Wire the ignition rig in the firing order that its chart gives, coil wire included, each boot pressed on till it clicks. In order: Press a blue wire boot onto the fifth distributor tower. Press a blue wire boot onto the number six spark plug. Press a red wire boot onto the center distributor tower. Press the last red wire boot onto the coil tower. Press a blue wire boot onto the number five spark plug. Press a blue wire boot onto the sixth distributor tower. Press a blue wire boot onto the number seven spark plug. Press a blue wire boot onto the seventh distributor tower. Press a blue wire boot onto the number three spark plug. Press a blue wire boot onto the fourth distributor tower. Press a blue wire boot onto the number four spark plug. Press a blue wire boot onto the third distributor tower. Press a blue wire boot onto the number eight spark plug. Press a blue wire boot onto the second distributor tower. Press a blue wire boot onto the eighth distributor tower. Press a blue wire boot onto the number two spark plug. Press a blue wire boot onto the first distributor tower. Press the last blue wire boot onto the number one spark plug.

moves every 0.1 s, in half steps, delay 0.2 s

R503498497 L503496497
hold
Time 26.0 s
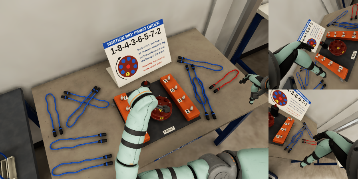C555 R610670365500600500496500600081t513490603i520589604m505590605e685624353 L505673353500600500504500400080t513510603i520411604m505411605e492677277

Li501500500
Lm501500500
Li502500500m502500500
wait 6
Ri501500500
Rm501500500
Ri502500500m502500500
hold
hold
hold
hold
hold
B502503505
B505512516
B510524532
B514535546
B518544557
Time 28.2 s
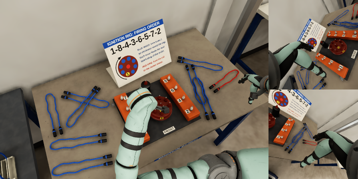C555 R605670365499600500493500600081t513490603i520589604m505590605e676624358 L502672350499600500507500400080t513510603i520411604m505411605e487677272

B520550565
B520552569
B520551568
B518547563
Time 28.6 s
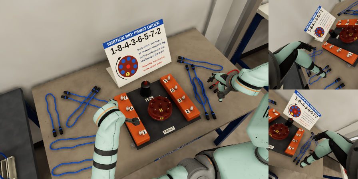C555 R567671367500600499475501597081t513490603i520589604m505590605e638624373 L468673333500600500525500403080t513510603i520411604m505411605e469677252

B516541554
B513532541
B509520527
B504508512
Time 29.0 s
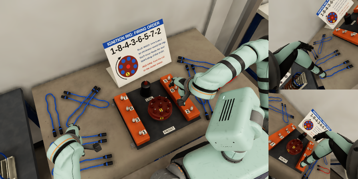C555 R533670361501600500458500591081t513490603i520589604m505590605e605624380 L441673309500600500542500409080t513510603i520411604m505411605e458677233

hold
hold
hold
R492498496
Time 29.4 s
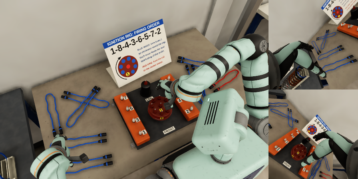C555 R528670360500600500455500589081t513490603i520589604m505590605e601624380 L438672305500600500545500411080t513510603i520411604m505411605e457677230

hold
hold
hold
hold
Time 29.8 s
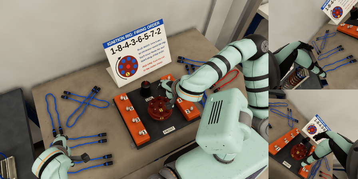C555 R527670359501600500455500589081t513490603i520589604m505590605e600624380 L437673305500600500545500411080t513510603i520411604m505411605e457677230

Rt500505501i500492501m500494500 L508494504507506505500t500495501i500508501m500506500
Rt500511501i500486501m500489500 L507498505514514507500t500489501i500514501m500511500
Rt500512501i500486501m500488500 L508524509518516509500t500488501i500514501m500512500
Rt500512500i500489500m500488500 L510552518518518509500t500488500i500511500m500512500
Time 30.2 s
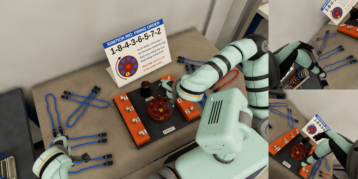C555 R528670359500600500455500589081t513492604i520584605m505586605e601624380 L438672306498600503542504409080t513508604i520416605m505414605e457680230

Rt500511500i500489500m500488500 L511570525516518507500t500489500i500511500m500512500
Rt500512500i500490500m500488500 L509582532515518506500t500488500i500511500m500512500
Rt500512500i500489500m500488500 L508588538511516504500t500488500i500511500m500512500
Rt500511500m500488500 L506588542508514504500t500489500m500512500
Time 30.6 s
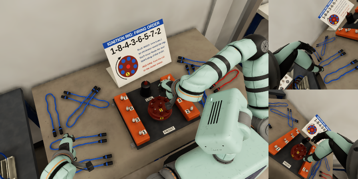C555 R527670359500600500455500589050t513507605i520568606m505571605e601624380 L439685311493598516529517406050t513493605i520432606m505429605e459695227

Rt500510500i500494500m500495500 L503586547504512502500t500490500i500506500m500505500e501564520
Rt500503500i500496500m500495500 L501584551500510500500t500497500i500504500m500505500e496552524
Rt500504500 L501582554496508498500t500497500e490534532
Rt500507499i500495499m500495499 L502578558492506496500t500493499i500505499m500505499e483520535
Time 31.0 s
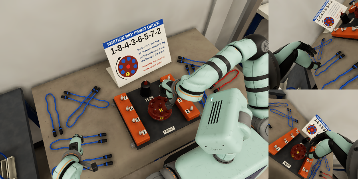C555 R527670359500600500455500589027t513520605i520559606m505560605e601624380 L440705321494598521519522404027t513480605i520441606m505440605e459709231

Rt500502500i500499500m500499500 L503574560489504496500t500498500i500501500m500501500e475508542
L502570558487502497500e472498544
L501562554485500497500i500498500e470494548
Ri500501500 L502554546485498497500
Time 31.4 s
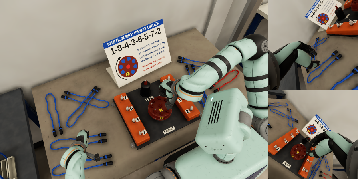C555 R527670359500600500455500589020t513524604i520555605m505556605e601624380 L440723334497599515515515402019t513477604i520445605m505444605e454711240

L503548534487498497500
L502542524490498498500
L503536513492498499500
L502526506494498500500
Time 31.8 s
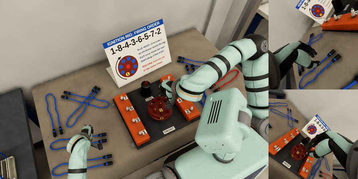C555 R527670359500600500455500589022t513522605i520557606m505557605e601624380 L440736344500600504515504401022t513478605i520443605m505443605e449710249

L503514500
L502502499
hold
hold
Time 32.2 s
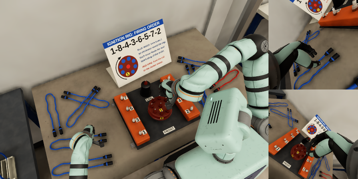C555 R527670359500600500455500589022t513522605i520557606m505557605e601624380 L440741345500600500516500401022t513478605i520443605m505443605e449711250

hold
hold
L503494497
R506496498 L505492496
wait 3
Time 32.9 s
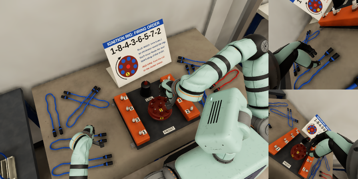C555 R528670359500600500455500589022t513522605i520557606m505557605e601624380 L440741345500600501516500401022t513478605i520443605m505443605e449710250

R502496499
R502496499498502501500
R503498500493504504500
R501502502482510507500
R500504506475516511500 L503496500
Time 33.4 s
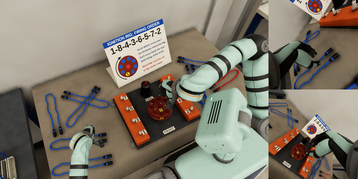C555 R527670359500600499456501590022t513522605i520557606m505557605e601625381 L440741345500600501516500401022t513478605i520443605m505443605e449710250

R499504508465522514500
R500502513456530516500
R498502520449538517500e511560553
R500502528442546518500e516574560
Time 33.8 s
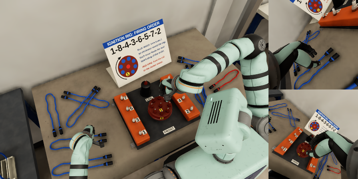C555 R526671360489597477468519593022t513522605i520557606m505557605e603632389 L440741345500600501516500401022t513478605i520443605m505443605e449710250

R505502537433554517500e525586560
R510502549425562513500
R514504564420568510500
R523508577416574505500e550608544
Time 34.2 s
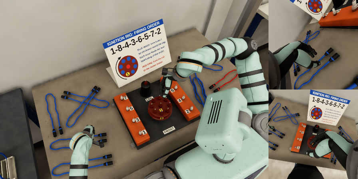C555 R525671366462574444498559581022t513522605i520557606m505557605e609650402 L440741345500600501516500401022t513478605i520443605m505443605e449710250

R535514591411578499500e556620536
R548524604407582495500e569618523
R561536610404584489500e580614508
R578546615401584484500e584610495
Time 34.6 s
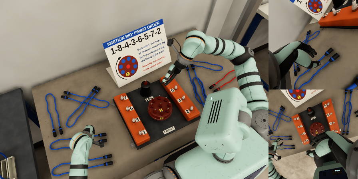C555 R530673385425533442527595519022t513522605i520557606m505557605e622675409 L440741345500600501516501401022t513478605i520443605m505443605e449710250

R594554615397582480500e590604479
R608564607397580477500e594594466
R623570597397576477500e598582455
R634570586399572475500e596568446
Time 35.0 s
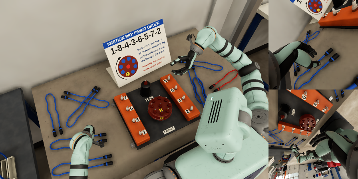C555 R547683412402514483522570432022t513522605i520557606m505557605e643698405 L440740345500600501516501401022t513478605i520443605m505443605e449710249

R640568570400568477500e591552437
R644562554403564477500e587536432
R644554538408558481500e581522432
R638544525412554485500e574512433
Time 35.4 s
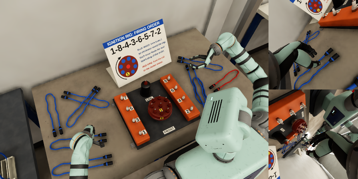C555 R577699431408534520479500402022t513522605i520557606m505557605e665710391 L440740345500600501516501401022t513478605i520443605m505443605e449710249

R631532516419548487500e566500432
R622522505426542489500e556490440
R608512498433538491500
R594504497441534495500
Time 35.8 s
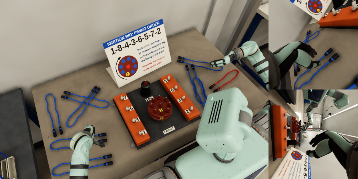C555 R608709437422559523442449436022t513522605i520557606m505557605e680710376 L440740345500600501516501401022t513478605i520443605m505443605e449710250

R580498493448530497500
R567496493456526498500
R555492493465520498500
R539492493472514500500
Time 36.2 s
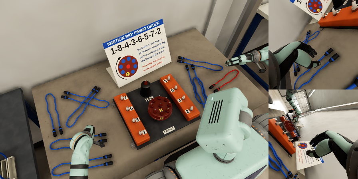C555 R629711436430570514429432480022t513522605i520557606m505557605e688706366 L440740345500600501516501401022t513478605i520443605m505443605e449710250

R527492495479510500500
R517492496489508499500
R507496496494504500500
hold
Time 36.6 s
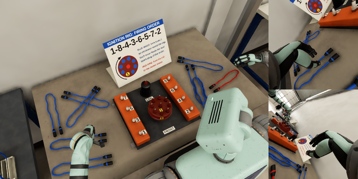C555 R637709435431572508428431502022t513522605i520557606m505557605e690703362 L440740345500600500516500401022t513478605i520443605m505443605e449710250

hold
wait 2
R499496496
R496496495
hold
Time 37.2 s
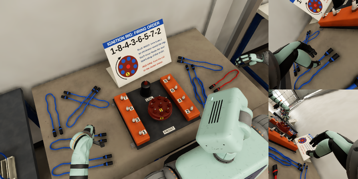C555 R637709435431572507428431503022t513522605i520557606m505557605e691703362 L440740345500600500516500401022t513478605i520443605m505443605e449710250

hold
L500502497
L500518497503502500500
L499536496504502499500
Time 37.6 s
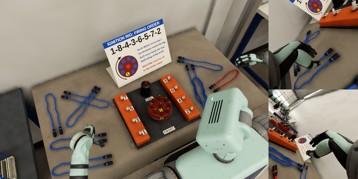C555 R637709434431572507428431503022t513522605i520557606m505557605e691703362 L440740345500600500516500401022t513478605i520443605m505443605e449711250

L496550493507502499500
L496556493508502501500e532558489
L499554496506502500500
L502544499503500500500
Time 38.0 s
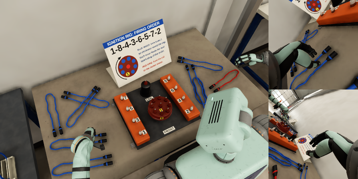C555 R637709434431572507428431502022t513522605i520557606m505557605e691703362 L440751344501600505515505401022t513478605i520443605m505443605e454720248

L500534500
L500524500
L502512499
L500506497t500498500i500502500m500502500
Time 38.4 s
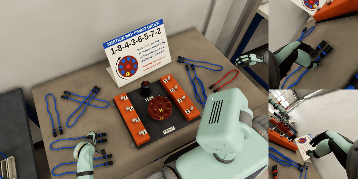C555 R637709434431572507428431503022t513522605i520557606m505557605e691703362 L440759344501600506514506401022t513478605i520443605m505443605e457726248

Lt501496499m500502499
Lt502492498i500503499m500504498
Lt502488497i499504499m500505498
R499496498 Lt501493499i500502500m500502500
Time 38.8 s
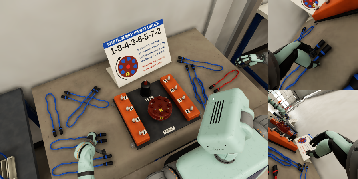C555 R637709434431572507428431502022t513522605i520557606m505557605e690703362 L440759344501600506514506401019t512477604i520445605m505445605e457726248

Lt501494499i500502500m500502500
Lt500497500i500502500m500502500
Lt500496499i500503499m500503499
Lt500496499
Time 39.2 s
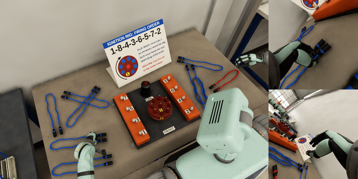C555 R637709434431572507428431502022t513522605i520557606m505557605e690703362 L440760344501600506514506401006t513468602i520448605m505449604e457726248

Lt500496499i500503499m500503499
hold
hold
L499498498t500496499
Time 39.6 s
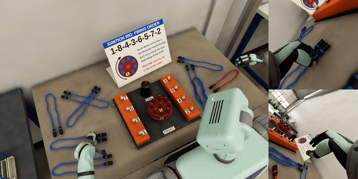C555 R637709434431572507428431502022t513522605i520557606m505557605e690703362 L440760344501600506514506401005t513467602i520449604m505449604e457726248

L500480497t501491497i499505498m499505498
L502460496503500500500t501489496i499506498m499506498
L508440494509504498500t501489496i499507498m499507498e495482488
L518428490517510496500
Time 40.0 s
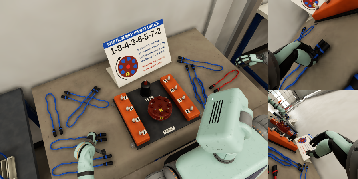C555 R637709434431572507428431503022t513522605i520557606m505557605e691703362 L440757344500600507514506401004t513466602i520449604m505450604e456724247

L529420491525514495500t501488495m500507497
L536420493529516494500i499507498m500507497
L540418495529520494500e513508484
L546418498529522494500
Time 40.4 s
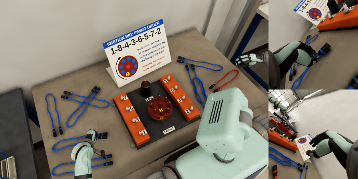C555 R637709434431572507428431502022t513522605i520557606m505557605e691703362 L445742343504598521507520402003t513466602i520450604m505450604e458721242

L549418503529522494500t501487495m500507497
L550418507527522495500
L553418510524524498500i499508498
L556418513524526501500m499507497
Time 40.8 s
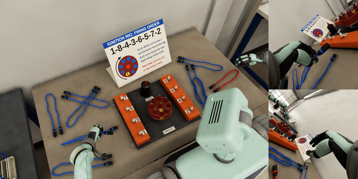C555 R637709434431572507428431502022t513522605i520557606m505557605e690703362 L455724344512591540493541409003t513466603i520450605m505451604e459723241

L556422521523526502500t501486495e481502539
L559422524521528503500m499507497
L560424528519528505500i498508497m500508497
L562426534518526509500t501485494i498509497
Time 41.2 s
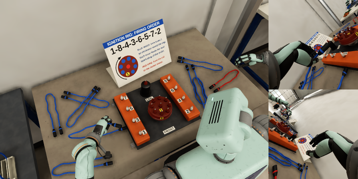C555 R637709434431572507428431502022t513522605i520557606m505557605e690703362 L468706349520583551476555420003t514466603i520450605m505451605e454721249

L565430537516526513500
L566434541514524517500m499508496
L567440546514522522500i499510496
L567448548513520525500e473446596
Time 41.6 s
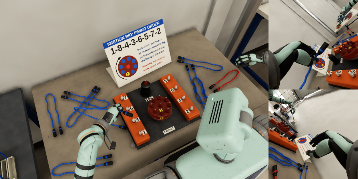C555 R637709434431572507428431503022t513522605i520557606m505557605e691703362 L484689359524579557454561435003t513467603i519449605m505452605e445712263

L566456551512516527500e480448598
L564464551510512531500e489446598
L561474548511508535500
L557484546511506535500
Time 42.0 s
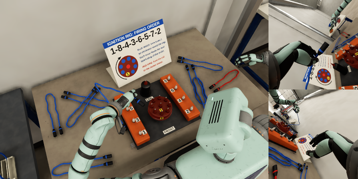C555 R637709434431572507428431503022t513522605i520557606m505557605e691703362 L496681369516579560436554446003t514467603i520450605m505452605e440699284

L553494542511502535500
L548502538514498535500
L545508535514496535500
L543514532514496535500
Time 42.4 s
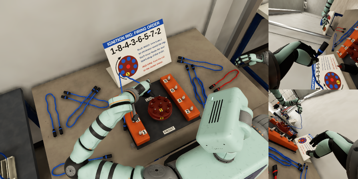C555 R637709434431572507428431503022t513522605i520557606m505557605e691703362 L508679380497576565422539451003t514467603i520450605m505452605e443690302

L539520530515494534500
L536524527517492533500e534508565
L532528523517490533500
L530532520517490533500
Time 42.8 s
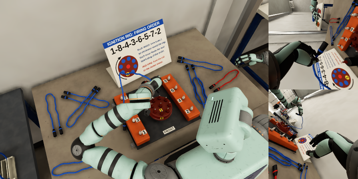C555 R637709434431572507428431503022t513522605i520557606m505557605e691703362 L517683388473563573415520451003t514467603i520450605m505452605e449688317

L530534517519490531500
L528536515520490530500
L524540513521488532500
L522544510522488529500
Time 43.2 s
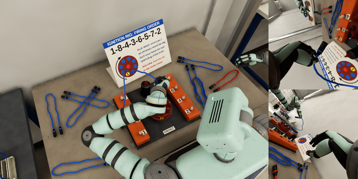C555 R637709434431572507428431503022t513522605i520557606m505557605e691703362 L522689393456547577416508447003t514467604i520451605m505452605e456692328

L519546507522488529500
L517546504522488529500
L513546503522490526500
L510546502522490523500t501483493
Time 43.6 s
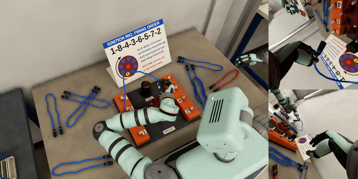C555 R637709435431572507428431503022t513522605i520557606m505557605e691703362 L527700396439519577421498439002t514468604i520451604m505453604e465702335

L506540498517492517500
L502530496508496509500m500501500
L500516497503500503500
L499504498
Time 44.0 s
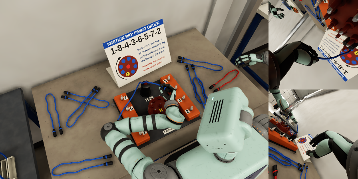C555 R637709435431572507428431503022t513522605i520557606m505557605e691703362 L528708396434503575425495434000t514466603i520452604m504459601e469710335

Li498508498
hold
hold
Lt501484493i499509497m500502499
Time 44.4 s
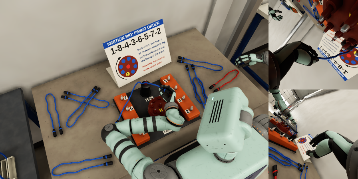C555 R637709434431572507428431503022t513522605i520557606m505557605e691703362 L528710397434502575425495434000t514466604i520452604m505459602e468710335

L497496497
L496496495
hold
hold
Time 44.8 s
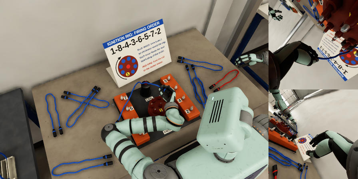C555 R637709434431572507428431503022t513522605i520557606m505557605e691703362 L528710397434502575425495434000t514465603i520452605m505459602e468710335

hold
hold
L500498497
L503496497
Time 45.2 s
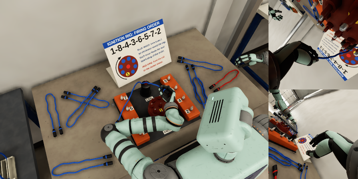C555 R637709434431572507428431503022t513522605i520557606m505557605e691703362 L528710396434502575425495434000t514465603i520452605m505459602e468710335

L503482497499500498500
L500468497496502495500e498478507
L495458497487506487500
L489450493479510478500
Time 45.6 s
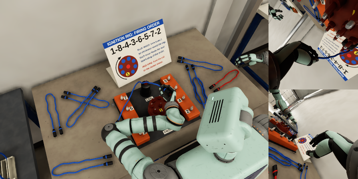C555 R637709435431572507428431503022t513522605i520557606m505557605e691703362 L528707397435504576424495435000t514465603i520452605m505459602e468708336

L485446489478512474500
L484446487480512473500
L481448487480510473500
L479450484480510470500
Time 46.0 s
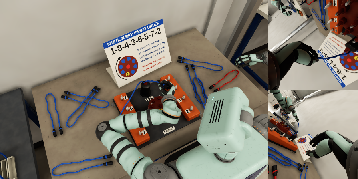C555 R637709434431572507428431502022t513522605i520557606m505557605e691703362 L526697395444528578419500442000t514465603i520452605m505459602e462700333

L475452482480512470500
L472454479481512469500
L469458476481510469500
L468462474484508469500
